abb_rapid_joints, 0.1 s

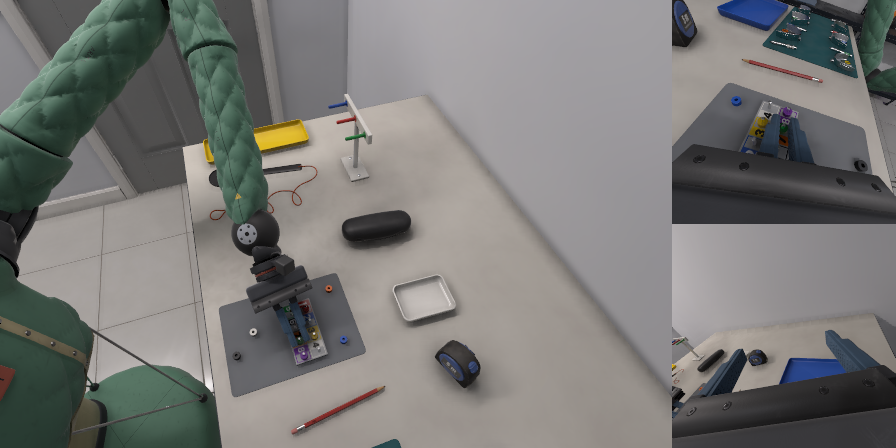R joints 31 36 10 122 -112 70 1, 753 -376 235, 82 56 -15, 55 -83 -11, 110. L joints -54 140 40 135 -16 -9 -65, 594 9 25, 27 -80 -53, -95 -31 0, 13. Torso joints 487. Camera 632 -257 710, 8 60 -80, 99 -14 -1
T_ROB_R: MoveAbsJ [31.1,36.4,10.1,122.4,-112.0,69.8,0.8], vmax, fine, tool0;
T_ROB_R: g_MoveTo 110.0;
T_ROB_L: MoveAbsJ [-53.6,139.6,40.1,134.9,-16.3,-8.7,-64.7], vmax, fine, tool0;
T_ROB_L: g_MoveTo 12.8;
Set_torso [487.1];

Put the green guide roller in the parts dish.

T_ROB_L: MoveAbsJ [-52.7,139.6,40.1,135.0,-16.0,-8.3,-64.3], vmax, fine, tool0;
T_ROB_L: g_MoveTo 0.0;
